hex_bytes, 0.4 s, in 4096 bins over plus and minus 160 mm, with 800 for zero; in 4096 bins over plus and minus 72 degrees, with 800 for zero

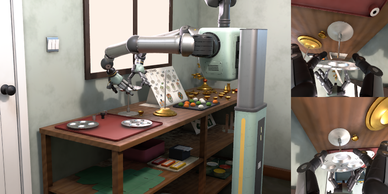R -68 351 2451, -16 94 -31, 85 -3 -53, 69, tips 0 -43 145, 23 101 131, 0 44 146, -23 101 131. L -153 373 2315, 33 81 49, -84 2 54, 67, tips 0 44 145, 23 -100 131, 0 -41 147, -23 -96 135. Base. Camera 532, 0 17 98, 100 0 0

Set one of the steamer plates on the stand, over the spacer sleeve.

8397F98AF80080080092D80080080080080080080080080080080080086D8048978008008007D8800800800800800800800800800800800800800800800
